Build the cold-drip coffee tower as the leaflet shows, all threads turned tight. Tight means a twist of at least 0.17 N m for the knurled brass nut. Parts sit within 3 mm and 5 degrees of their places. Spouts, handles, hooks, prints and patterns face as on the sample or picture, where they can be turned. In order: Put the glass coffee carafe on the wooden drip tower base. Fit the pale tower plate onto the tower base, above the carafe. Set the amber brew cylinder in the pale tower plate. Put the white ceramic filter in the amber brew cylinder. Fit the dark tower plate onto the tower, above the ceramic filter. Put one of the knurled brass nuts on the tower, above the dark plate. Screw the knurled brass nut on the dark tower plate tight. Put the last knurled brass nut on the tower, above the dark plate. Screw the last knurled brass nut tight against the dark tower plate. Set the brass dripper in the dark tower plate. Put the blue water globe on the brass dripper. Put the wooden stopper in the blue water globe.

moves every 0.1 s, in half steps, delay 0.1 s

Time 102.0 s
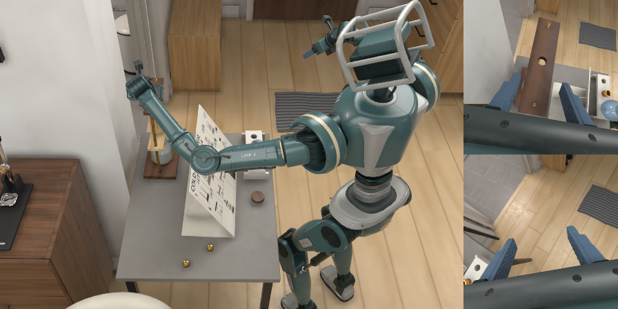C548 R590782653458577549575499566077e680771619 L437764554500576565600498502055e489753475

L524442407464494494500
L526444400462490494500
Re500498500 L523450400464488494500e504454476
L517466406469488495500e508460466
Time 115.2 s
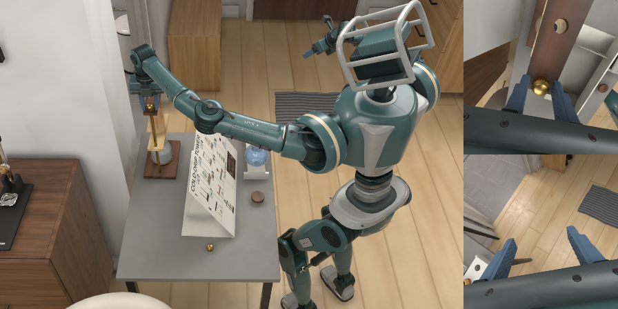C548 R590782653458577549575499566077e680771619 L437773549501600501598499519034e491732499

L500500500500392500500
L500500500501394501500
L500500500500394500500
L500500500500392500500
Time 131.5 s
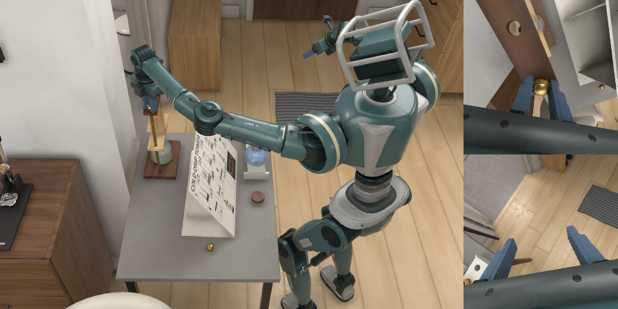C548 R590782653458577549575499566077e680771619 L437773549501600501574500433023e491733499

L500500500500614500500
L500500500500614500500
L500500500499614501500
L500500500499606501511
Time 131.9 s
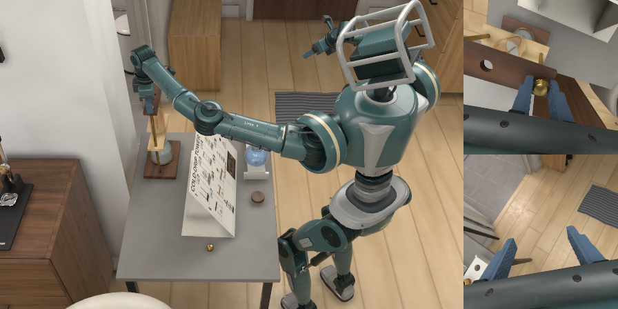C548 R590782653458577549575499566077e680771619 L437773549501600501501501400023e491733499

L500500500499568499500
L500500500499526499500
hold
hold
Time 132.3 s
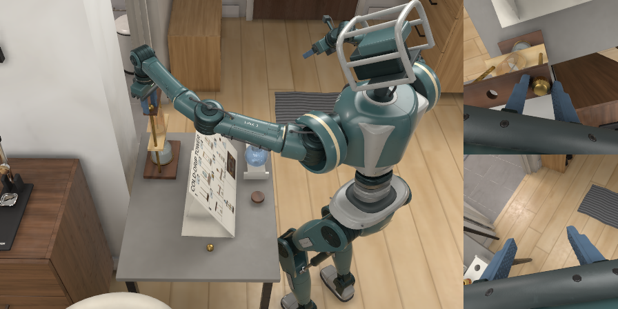C548 R590782653458577549575499566077e680771619 L437773549501600501452501412034e491733499

L500500500500500500500
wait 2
L500500500500454500500
L500500500500408500500
L500500500500388500500
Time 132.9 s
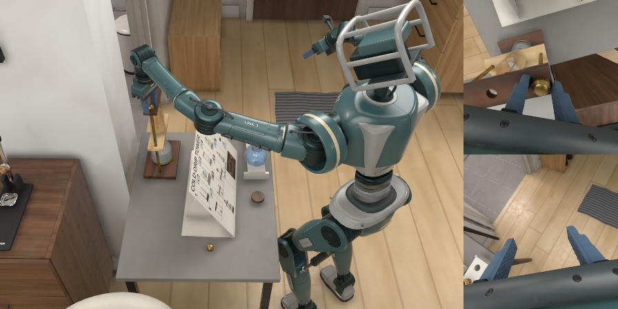C548 R590782653458577549575499566077e680771619 L437773549501600501462501407034e491733499

L500500500500388500500
L500500500500388500500
L500500500500386500500
L500500500501386501500
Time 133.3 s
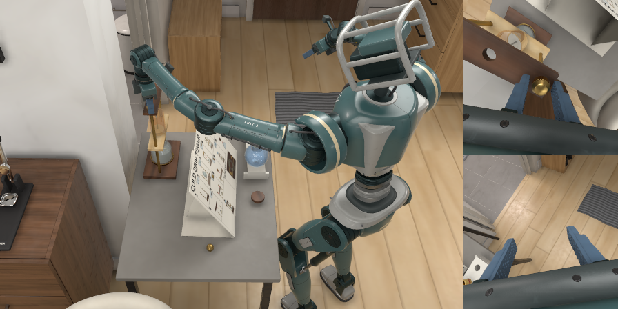C548 R590782653458577549575499566077e680771619 L437773549502600501541500409034e491733500

L500500500500386503500e498494496
L500500500500386500500
L500500500500386500500
L500500500500388500500
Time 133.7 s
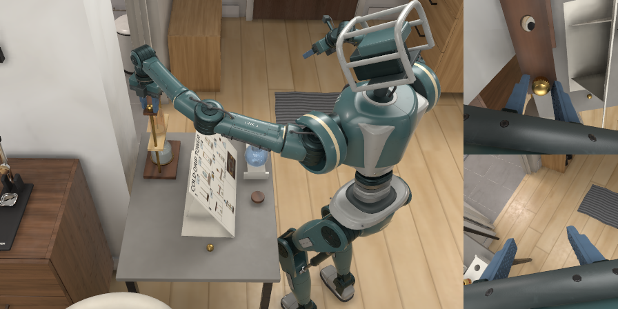C548 R590782653458577549575499566077e680771619 L437773549501600501595499469034e491732499

L500500500500388500500
L500500500501388501500
L500500500501388501500
L500500500500386500500
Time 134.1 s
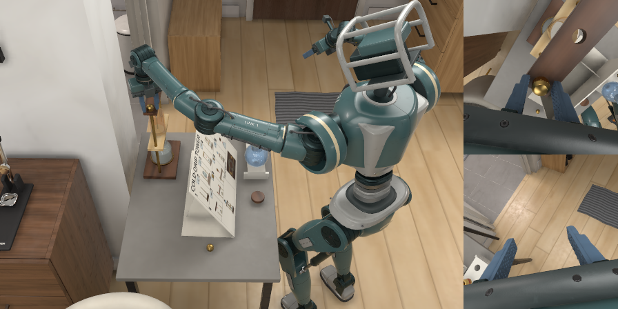C548 R590782653458577549575499566077e680771619 L437773549501600501587499548034e491733499

L500500500500386500500
L500500500500386500500
L499500499500388500500
L500500500500388500500
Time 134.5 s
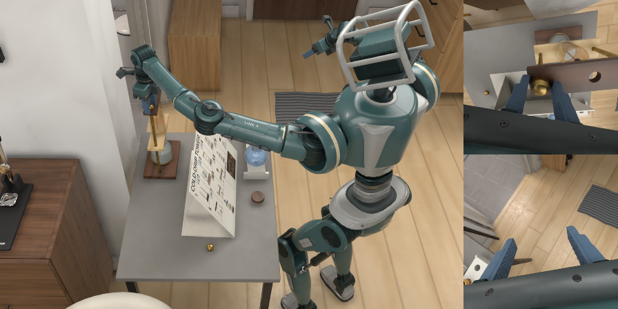C548 R590782653458577549575499566077e680771619 L437773549501600501523499597034e491733499

L501500501500386500500
L500500500500386500500
L500500500500394500500
L500500500500434500500
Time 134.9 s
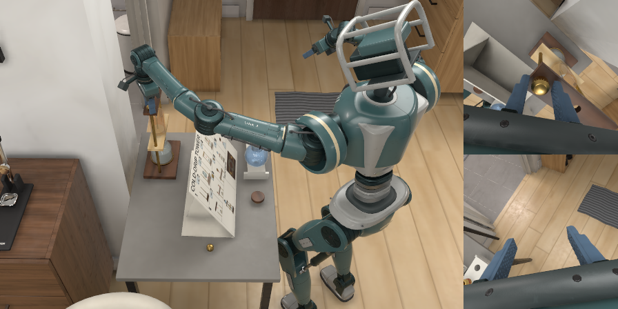C548 R590782653458577549575499566077e680771619 L437773549501600501445500583034e491733499

L500500500500474500500
hold
L500500500500500500466
hold
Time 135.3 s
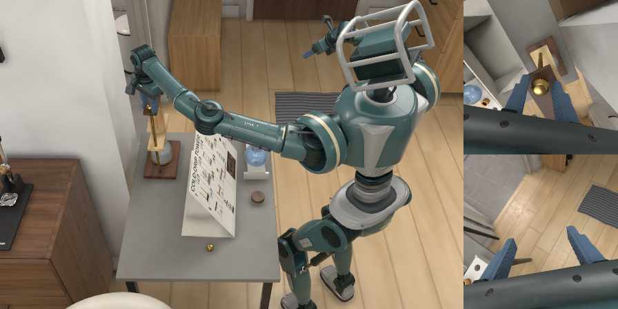C548 R590782653458577549575499566077e680771619 L437773549501600501422500563034e491733499

hold
hold
hold
hold
L500500500500546500500
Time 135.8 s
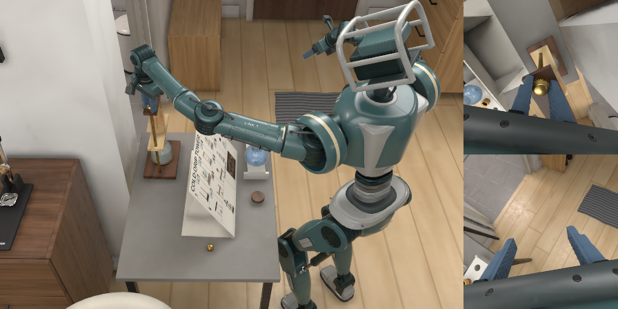C548 R590782653458577549575499566077e680771619 L437773549501600501422501563024e491733499

L500500500500592500500
L500500500500612500500
L500500500500614500500
L500500500500614500500
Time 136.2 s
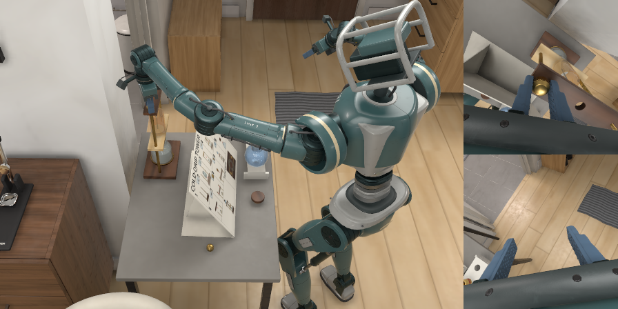C548 R590782653458577549575499566077e680771619 L437773549501600501474499597024e491733499

L500500500500614500500
L500500500500612500500
L500500500500614500500
L500500500500614500500
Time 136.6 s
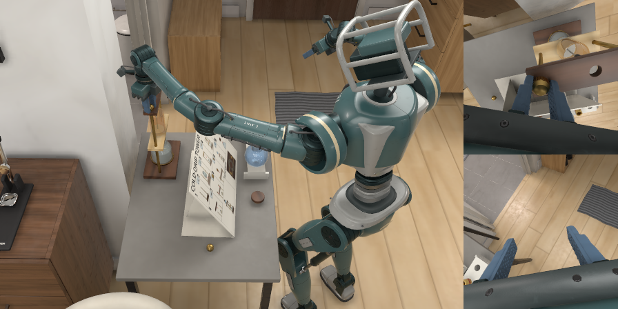C548 R590782653458577549575499566077e680771619 L437773549501600501553499585024e491733499

L500500500500614500500
L500500500500614500500
L500500500500614500500
L500500500500614500500
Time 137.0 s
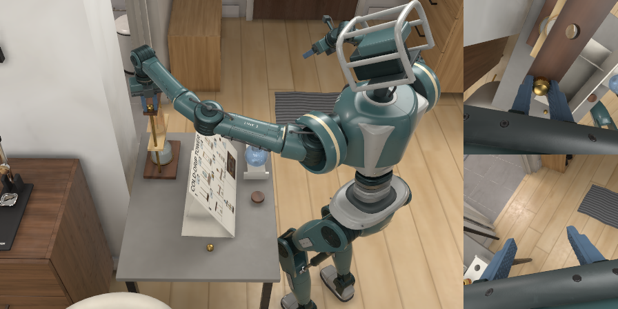C548 R590782653458577549575499566077e680771619 L437773549501600501598499518024e491733499

L500500500499614501500
L500500500499614501500
L500500500500614500500
L500500500500614500500
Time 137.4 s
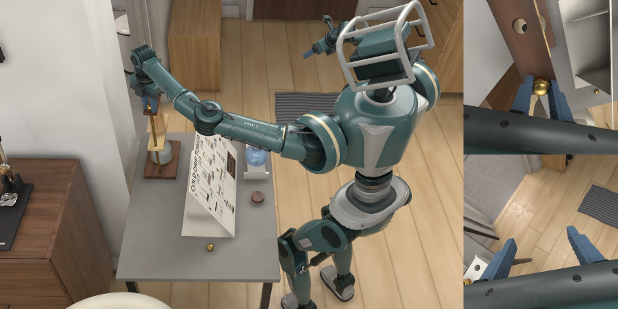C548 R590782653458577549575499566077e680771619 L437773549501600501580500440024e491733499

L500500500500612500500
L500500500500614500500
L500500500499614501500
L500500500499614501500
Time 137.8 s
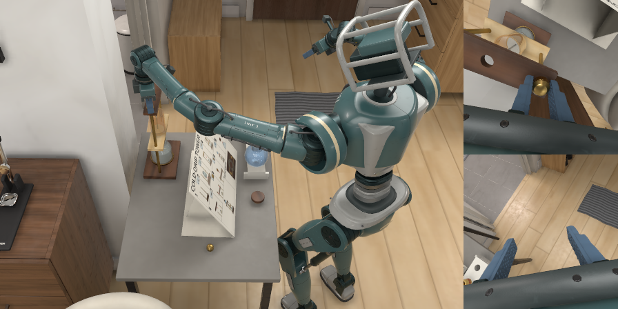C548 R590782653458577549575499566077e680771619 L437773549501600501510501401024e491733499

L499500501499606499510
L499500501499568499500
L500500500499526501500
hold
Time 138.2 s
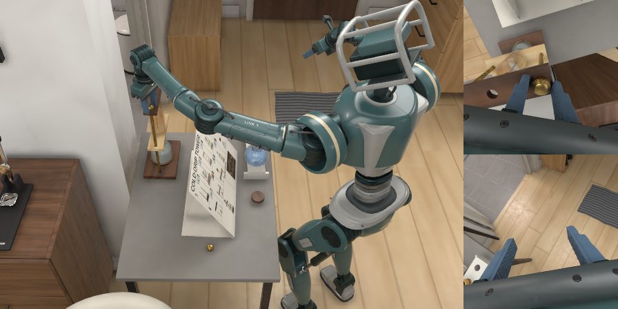C548 R590782653458577549575499566077e680771619 L437773549502600501451502413034e491733500

hold
hold
L500500500500456500500
L500500500500412500500
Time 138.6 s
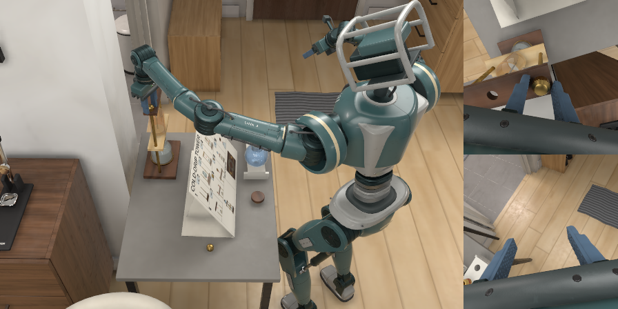C548 R590782653458577549575499566077e680771619 L437773549501600501454501411034e491733499

L500500500500392500500
L500502500500390500500
L500502500501390501500
L500500500501390501500e498494496
